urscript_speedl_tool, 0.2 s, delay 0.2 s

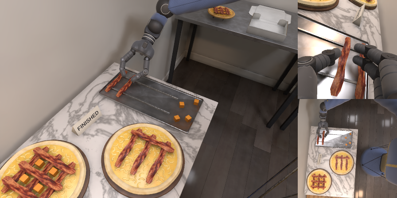R -49 632 751, -42 59 -69, -91 -29 30, 26, tips 0 -25 177, 15 23 178, -15 23 178. Base. Camera 702, 5 72 69, 100 -6 0

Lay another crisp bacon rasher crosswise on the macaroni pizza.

speedl(in_tool([-0.060, -0.022, 0.051, 0.00, 0.00, 0.00]), a=5)
rq_move(211)
set_thumb([0.000, 0.000, 0.000])
set_index([0.000, 0.000, 0.000])
set_middle([0.000, 0.000, 0.000])
set_base([0.000, 0.000, 0.00])
